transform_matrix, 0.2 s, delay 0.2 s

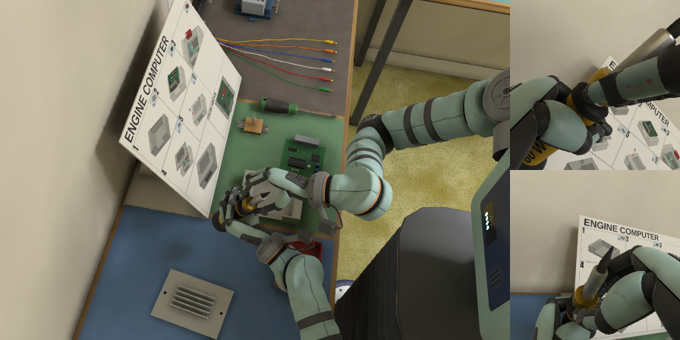R 480 -46 992, 60 31 -74, 75 -55 37, 22, tips 12 21 104, 17 57 105, 3 56 105. L 520 -83 956, 37 -92 13, -91 -39 -15, 0, tips 12 -39 101, 17 -35 103, 3 -37 102. Base. Camera 458 321 1736, 3 -51 -86, -98 -17 6
right matrix: 0.293 0.746 0.598 0.480 0.772 -0.554 0.312 -0.046 0.564 0.371 -0.738 0.992; gripper: 0.022; thumb: 0.012 0.021 0.104; index: 0.017 0.057 0.105; middle: 0.003 0.056 0.105
left matrix: -0.190 -0.909 0.370 0.520 0.064 -0.387 -0.920 -0.083 0.980 -0.151 0.132 0.956; gripper: 0.000; thumb: 0.012 -0.039 0.101; index: 0.017 -0.035 0.103; middle: 0.003 -0.037 0.102
base: 0.000 0.000 0.000

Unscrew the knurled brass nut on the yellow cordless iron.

right matrix: 0.125 0.844 0.521 0.482 0.872 -0.344 0.348 -0.046 0.473 0.411 -0.779 0.992; gripper: 0.005; thumb: 0.013 0.033 0.101; index: 0.017 0.049 0.103; middle: 0.003 0.053 0.104
left matrix: -0.189 -0.910 0.370 0.520 0.061 -0.387 -0.920 -0.084 0.980 -0.152 0.129 0.956; thumb: 0.026 -0.069 0.080; index: 0.014 -0.009 0.082; middle: 0.005 -0.028 0.096
